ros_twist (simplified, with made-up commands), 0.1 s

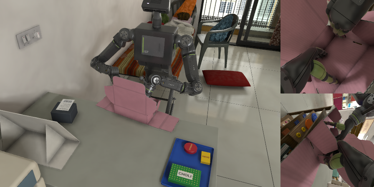R 464 -108 824, 71 -5 -71, 12 99 6, 0, tips 15 40 123, 17 52 124, 7 45 63, -10 43 56, -22 42 51. L 455 28 796, 3 0 -100, -87 50 -2, 94, tips 20 8 124, 21 -101 125, 3 -102 125, -12 -102 122, -28 -100 105. Base. Camera 1591 382 1703, -80 -25 -55, -31 95 3

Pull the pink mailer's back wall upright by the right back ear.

right_twist: {linear: {x: 0.034, y: 0.002, z: -0.006}, angular: {x: 0.00, y: 0.02, z: 0.21}}
right_gripper: {position: 0.000}
right_thumb: {thumb_x: 0.000, thumb_y: 0.000, thumb_z: 0.000}
right_index: {index_x: 0.000, index_y: 0.000, index_z: 0.000}
right_middle: {middle_x: 0.000, middle_y: 0.000, middle_z: 0.000}
right_ring: {ring_x: 0.000, ring_y: 0.000, ring_z: 0.000}
right_little: {little_x: 0.000, little_y: 0.000, little_z: 0.000}
left_twist: {linear: {x: 0.008, y: -0.007, z: 0.018}, angular: {x: -0.01, y: 0.03, z: 0.23}}
left_gripper: {position: 0.092}
left_thumb: {thumb_x: -0.021, thumb_y: -0.001, thumb_z: -0.003}
left_index: {index_x: 0.000, index_y: 0.000, index_z: 0.000}
left_middle: {middle_x: 0.000, middle_y: 0.000, middle_z: 0.000}
left_ring: {ring_x: 0.000, ring_y: 0.000, ring_z: 0.000}
left_little: {little_x: 0.000, little_y: 0.000, little_z: 0.000}
cmd_vel: {linear: {x: 0.000, y: 0.000}, angular: {z: 0.00}}
